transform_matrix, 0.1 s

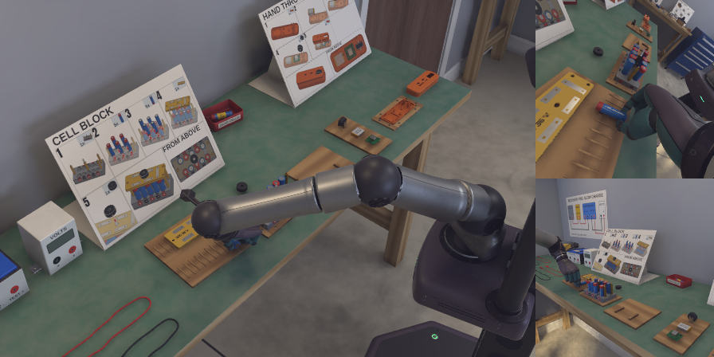R 563 239 22, 15 -6 -99, -30 -95 1, 6, tips 15 33 124, 16 61 125, 7 45 62, -10 43 56, -22 42 51. Base. Camera 24 1193 1235, 32 -67 -68, -89 -45 2
matrix: 0.941 -0.305 0.147 0.563 -0.299 -0.952 -0.059 0.239 0.158 0.011 -0.987 0.022; gripper: 0.006; thumb: 0.015 0.033 0.124; index: 0.016 0.061 0.125; middle: 0.007 0.045 0.062; ring: -0.010 0.043 0.056; little: -0.022 0.042 0.051
base: 0.000 0.000 0.000

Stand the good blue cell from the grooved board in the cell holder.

matrix: 0.940 -0.302 0.157 0.564 -0.296 -0.953 -0.060 0.238 0.168 0.010 -0.986 0.027; gripper: 0.000; thumb: 0.016 0.037 0.123; index: 0.016 0.060 0.124; middle: 0.007 0.045 0.065; ring: -0.010 0.043 0.058; little: -0.021 0.041 0.052
